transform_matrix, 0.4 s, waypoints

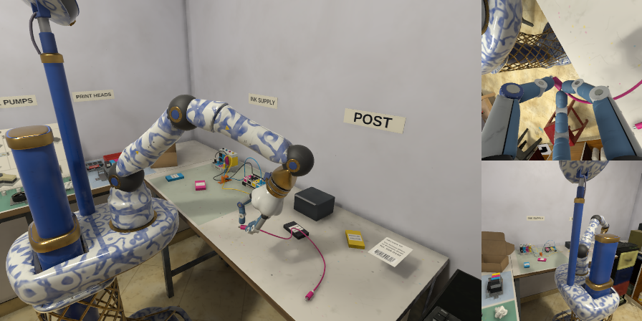R 272 -385 157, -20 46 -87, 35 -79 -50, 11, tips 0 -21 146, 8 4 145, -9 5 145. Base. Camera -145 -893 602, 57 74 -36, 79 -61 0
matrix: 0.914 0.352 -0.199 0.272 0.405 -0.792 0.458 -0.385 0.003 -0.499 -0.866 0.157; gripper: 0.011; thumb: 0.000 -0.021 0.146; index: 0.008 0.004 0.145; middle: -0.009 0.005 0.145
base: 0.000 0.000 0.000

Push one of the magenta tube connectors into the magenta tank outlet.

matrix: 1.000 0.009 -0.006 0.287 0.010 -0.790 0.613 -0.306 0.001 -0.613 -0.790 0.168; gripper: 0.000; index: -0.003 0.004 0.140; middle: 0.003 0.004 0.139
